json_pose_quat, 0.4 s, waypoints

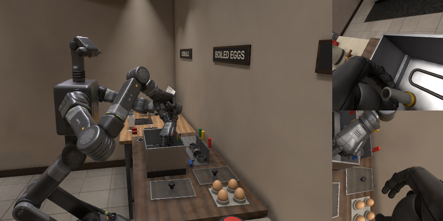R 431 -318 1092, 31 -29 -91, 68 74 -1, 37, tips 15 21 124, 24 73 126, 7 73 125, -10 40 66, -21 39 60. L 443 -140 878, 7 -4 -100, 56 83 0, 18, tips 16 -29 124, 24 -61 125, 6 -64 126, -9 -40 59, -21 -39 53. Base. Camera 289 -1274 1368, 13 96 -24, 99 -14 -2
{"right": {"position": [0.431, -0.318, 1.092], "rotation": [0.201, 0.354, 0.909, -0.082], "gripper": 0.037, "thumb": [0.015, 0.021, 0.124], "index": [0.024, 0.073, 0.126], "middle": [0.007, 0.073, 0.125], "ring": [-0.010, 0.040, 0.066], "little": [-0.021, 0.039, 0.060]}, "left": {"position": [0.443, -0.140, 0.878], "rotation": [0.038, 0.295, 0.955, -0.009], "gripper": 0.018, "thumb": [0.016, -0.029, 0.124], "index": [0.024, -0.061, 0.125], "middle": [0.006, -0.064, 0.126], "ring": [-0.009, -0.040, 0.059], "little": [-0.021, -0.039, 0.053]}, "base": [0.000, 0.000, 0.000]}

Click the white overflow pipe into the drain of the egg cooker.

{"right": {"position": [0.430, -0.318, 1.092], "rotation": [0.201, 0.355, 0.909, -0.082], "gripper": 0.036, "ring": [-0.010, 0.040, 0.067], "little": [-0.021, 0.039, 0.059]}, "left": {"position": [0.443, -0.140, 0.879], "gripper": 0.029, "thumb": [0.016, -0.023, 0.124], "index": [0.024, -0.070, 0.125], "middle": [0.006, -0.071, 0.125], "ring": [-0.009, -0.040, 0.062], "little": [-0.021, -0.039, 0.056]}, "base": [0.000, 0.001, 0.000]}
